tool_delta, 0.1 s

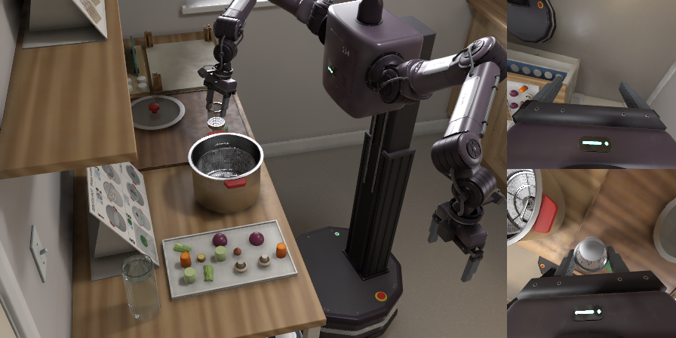R -122 1092 1617, -18 96 -20, -74 0 67, 59. L 441 945 826, 0 100 0, 37 0 -93, 110. Base. Camera 1263, 0 64 77, 100 -1 0

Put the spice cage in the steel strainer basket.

R521490455500500500490 L499500500500500500500 B500500500
